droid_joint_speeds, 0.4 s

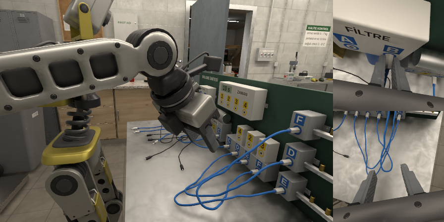R joints 105 114 -94 129 -83 65 -10, 338 -396 287, 54 25 -80, 42 -91 0, 45. L joints 97 48 -108 91 -122 49 60, 620 255 223, 66 0 -75, 1 -100 1, 12. Torso joints 472. Base. Camera 197 -696 445, 20 94 -29, 98 -21 1

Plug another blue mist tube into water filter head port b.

[0.00, 0.00, 0.00, 0.00, 0.00, 0.00, 0.00, 0.59, -0.01, -0.01, 0.01, -0.02, -0.03, -0.02, 0.01, 1.00, 0.000, 0.000, 0.000, 0.000]
